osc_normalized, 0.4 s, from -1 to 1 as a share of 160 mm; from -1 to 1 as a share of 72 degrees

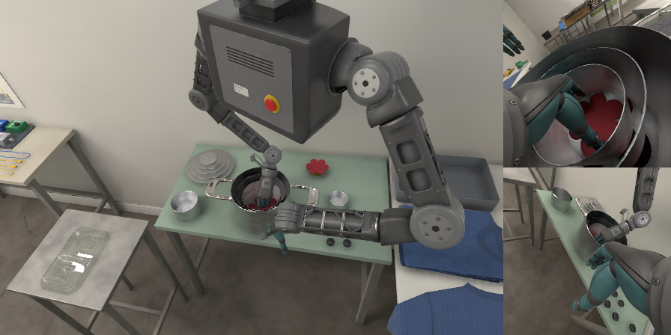R -142 -95 215, -7 -15 -99, 46 87 -17, 79, tips 15 0 124, 21 93 125, 4 94 126, -12 94 122. L 18 143 62, -6 7 -100, 87 50 -2, 71, tips 15 12 123, 15 -104 124, 6 -44 74, -10 -40 66. Base. Camera -562 -513 1171, 45 54 -71, 68 -72 -11

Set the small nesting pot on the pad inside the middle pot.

[0.000, 0.000, 0.000, 0.000, 0.000, 0.000, -0.64, 0.000, 0.000, 0.000, 0.000, 0.000, 0.000, 0.000, 0.000, 0.000, 0.000, 0.000, 0.000, 0.004, 0.003, 0.079, 0.000, 0.000, 0.000, -0.49, 0.000, 0.000, 0.000, 0.000, 0.000, 0.000, 0.000, 0.000, 0.000, 0.000, 0.000, 0.000, 0.000, 0.000, 0.000]
